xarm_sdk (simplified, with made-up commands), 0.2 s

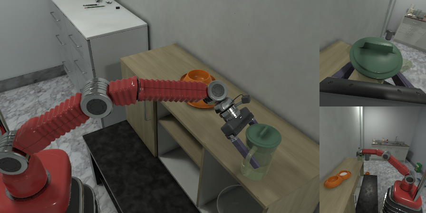R 892 -230 103, 49 -63 -60, -78 -63 2, 107. Camera 412 -854 865, 15 78 -61, 98 -20 -1
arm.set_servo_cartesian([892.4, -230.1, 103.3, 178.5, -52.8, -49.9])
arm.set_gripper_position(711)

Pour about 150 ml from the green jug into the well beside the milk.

arm.set_servo_cartesian([893.3, -229.2, 125.7, 178.8, -53.1, -50.1])
arm.set_gripper_position(645)
